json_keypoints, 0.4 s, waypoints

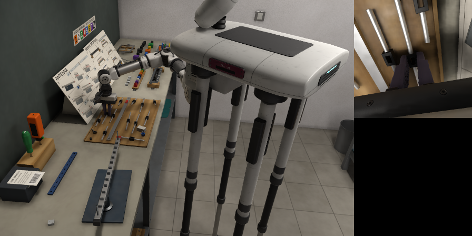R 764 130 23, 0 0 -100, 81 59 0, 15. Base. Camera -476 970 917, 55 -64 -53, -74 -67 4
{"arm": {"points": [763.5, 129.6, 142.8, 749.8, 119.8, 22.7, 777.9, 140.4, 22.9]}, "base": [0.0, 0.0, 0.000]}

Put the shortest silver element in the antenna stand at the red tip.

{"arm": {"points": [752.7, 137.2, 179.0, 745.1, 131.9, 58.9, 761.5, 144.0, 59.1]}}
